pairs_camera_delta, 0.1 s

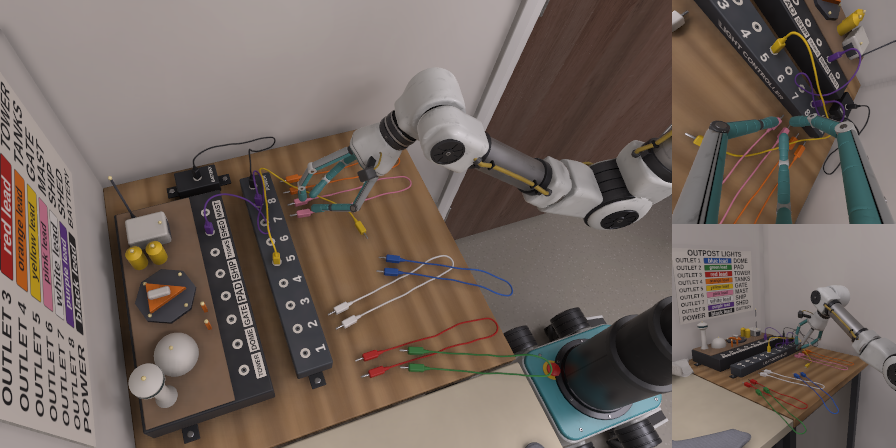R -45 -46 888, -65 46 60, -50 -86 12, 19, tips 0 -16 200, 14 8 199, -14 8 199. Base. Camera 802, 5 -51 -86

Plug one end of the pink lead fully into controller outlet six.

position x=-1 y=+10 z=+17 rotation rx=+0.3 ry=-0.2 rz=+0.1 grip=+1 thumb thumb_x=+0 thumb_y=+0 thumb_z=+0 index index_x=+0 index_y=+0 index_z=+0 middle middle_x=+0 middle_y=+0 middle_z=+0 | base forward=+0 left=+0 turn_left=+0.0
